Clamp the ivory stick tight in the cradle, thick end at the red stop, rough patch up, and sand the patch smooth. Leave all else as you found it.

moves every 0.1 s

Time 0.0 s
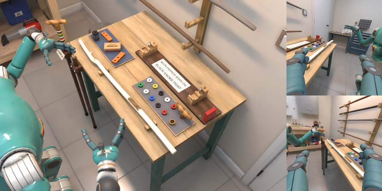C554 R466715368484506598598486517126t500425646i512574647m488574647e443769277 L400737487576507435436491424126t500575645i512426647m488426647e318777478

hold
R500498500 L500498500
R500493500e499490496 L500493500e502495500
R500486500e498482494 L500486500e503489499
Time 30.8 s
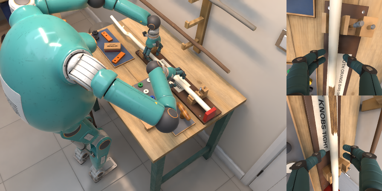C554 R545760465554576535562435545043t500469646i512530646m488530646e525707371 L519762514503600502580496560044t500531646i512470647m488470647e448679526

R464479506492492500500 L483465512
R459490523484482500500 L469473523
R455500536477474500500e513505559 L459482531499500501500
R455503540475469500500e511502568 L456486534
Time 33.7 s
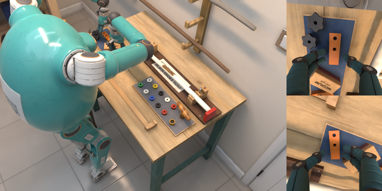C554 R465768523500600499416500554043t500469646i512530646m488530646e505704459 L448771569500600500581500559044t500531646i512470647m488470647e387670568

R499518500 L500516500
R499514500 L500508500
R499512499 L500503500
R500506499
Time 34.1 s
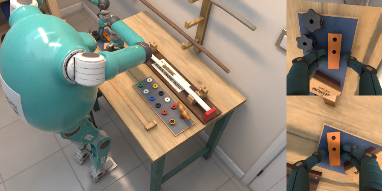C554 R465774523500600500416500554043t500469646i512530646m488530646e503707458 L448774569500600500581500558044t500531646i512470647m488470647e388672568

hold
hold
Rt500509500i500492500m500492500 Lt500491500i500509500m500509500
Rt500503500i500499500m500499500 Lt500497499i500503499m500503499
Rt500511497i500492498m500492498 Lt500488497i500509498m500509498
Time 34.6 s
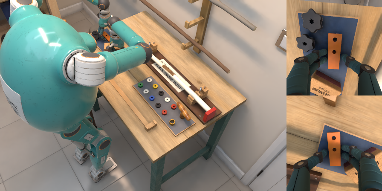C554 R465774523500600500416500554035t500474646i512526646m488526646e503707458 L448774569500600500581500558034t500526646i512475647m488475647e388673568

Rt500505500i500495500m500495500 Lt500495500i500505500m500506500
Ri500496501m500496501 Lm500504501
Rt500500501i500500501m500500501 Lt500498500i500502500m500502500
Rt500510496i500493498m500493498 Lt500488495i500509497m500509496
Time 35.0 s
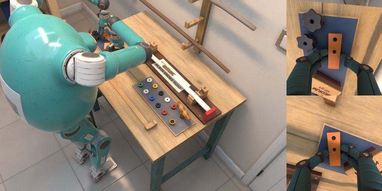C554 R465774523500600500416500554028t500478646i512523647m488523647e503707458 L448774569500600500581500558028t500522646i512478647m488478647e388672568

Rt500519492i500486495m500486495 Lt500479491i500515494m500516494
R500494501t500520491i500485494m500485494 L500494500t500481492i500514495m500514495
R500482501t500520491i500483494m500483494 L500482500t500480492i500515495m500516495e497486501
R502470498500503500500t500520492 L503470498500503500500
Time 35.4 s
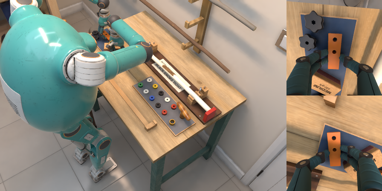C554 R465770523500600500416500554024t500480644i512522646m488522646e504706459 L449770569500600500581500558025t500520644i512479646m488479646e387670568

R507463494500509500500 L507463495500508500500
R519465487500521500500e521486488 L519465487499517500500
R533478477500535500500 L535475476499527500500
R542488470500544500500 L546485468500534501500
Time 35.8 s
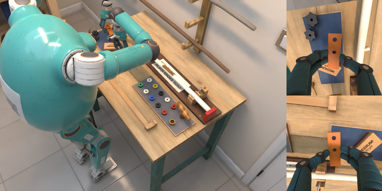C554 R473757517500600500437500578024t500480644i512522646m488522646e513701453 L457756563501600499593500536025t500520644i512479646m488479646e391663567

R545493469500547500500 L549489466500536500500
R544493470500547499500 L549489467500535500500
R543493470500548499500 L549490467500536500500t500482493m500515495e547501482
R543494470501547499500e519502461 L548491466500536499500e545501479
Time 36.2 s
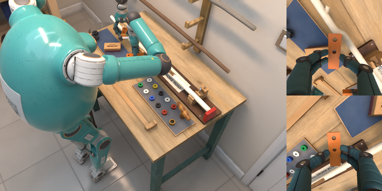C554 R493754504500600500505500600024t500480644i512522646m488522646e524704435 L479752548499600500598501481025t500520644i512479646m488479646e412665561

R544494469501547500500e521491461 L549490466500535499500
R543493470501548500500e519488462 L548489467499535499500
R543494470500547500500 L546491468499534500500
R543493470500547500500 L541493471500529500500
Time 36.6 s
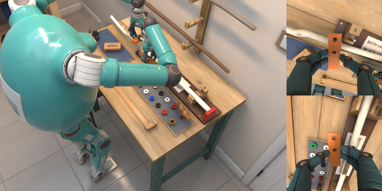C554 R513751490500600500570500571024t500480644i512522646m488522646e531701418 L500747533499600499575500434025t500520644i512479646m488479646e431667548

R543493470500547499500 L535493476500522499500
R543494470500548499500 L527494481500515499500
R543493471501548499500 L520496486500507499500
R543493470501548499500 L513498492500503499500
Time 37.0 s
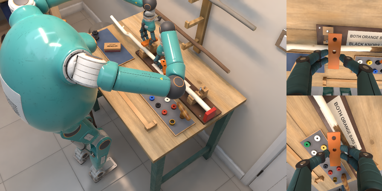C554 R532748477500600500600500506024t500480644i512522646m488522646e534700403 L513745523500600499557500418025t500520644i512479646m488479646e441669537

R543493470501547499500 L505499497
R543493470500546499500
R542493471500545500500
R539494473501539500500e501491482 L500500500
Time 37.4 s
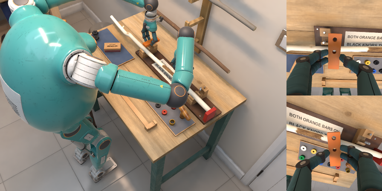C554 R551745464500600500579500439024t500480644i512522646m488522646e534698392 L514745523500600499556499417025t500520644i512479646m488479646e442669536

R535494475501529499500
R528495480500518499500
R521497485500508500500
R514498491500503500500
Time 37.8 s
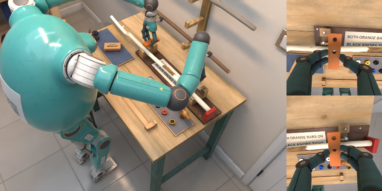C554 R564743454500600501557500418024t500480644i512522646m488522646e534695386 L514745523500600499556499417025t500520644i512479646m488479646e442669536

hold
hold
hold
hold
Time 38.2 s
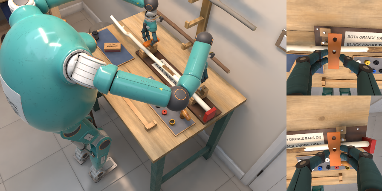C554 R566743454500600500556500417024t500480644i512522646m488522646e534694386 L514745523500600499556499417025t500520644i512479646m488479646e442669536

hold
R505504496 L498503507
R511509492500499499500 L496506515
R514512490500498500500 L495508519
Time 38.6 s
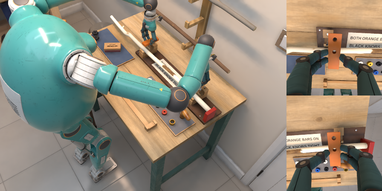C554 R569746451501600500557500418024t500480644i512522646m488522646e534695385 L513746527500600499556499417025t500520644i512479646m488479646e441670537

R514513491500498500500 L495508518
R510514493 L496509512
R505513496 L498510507
R502510499 L499510503
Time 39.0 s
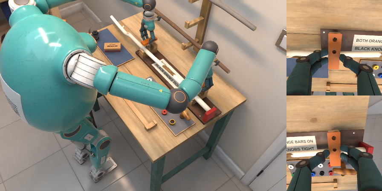C554 R573751449501600501558500418024t500480644i512522646m488522646e533696385 L511751532500600499556499417025t500520644i512479646m488479646e439673539

R500508500 L500508500
R500506500 L500506500
R500507500 L500506500
hold
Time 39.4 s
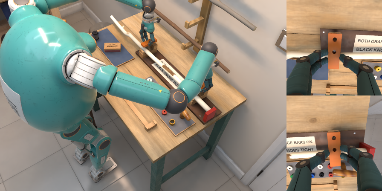C554 R572753449501600501558500418024t500480644i512522646m488522646e533697385 L511753532500600499556499417025t500520644i512479646m488479646e440675539

hold
hold
L500499500
R500500500 L500501500
